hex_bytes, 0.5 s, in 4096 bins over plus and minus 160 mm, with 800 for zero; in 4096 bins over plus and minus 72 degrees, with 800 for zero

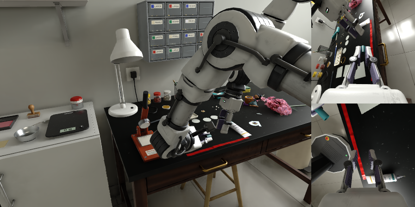R 255 402 675, -24 96 -11, -17 7 98, 28. L 166 381 580, 69 35 63, 28 68 -68, 10. Camera 467, -1 39 92, 100 4 0

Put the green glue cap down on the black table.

9686D485585D84C5CFB43800800800800800800ED0
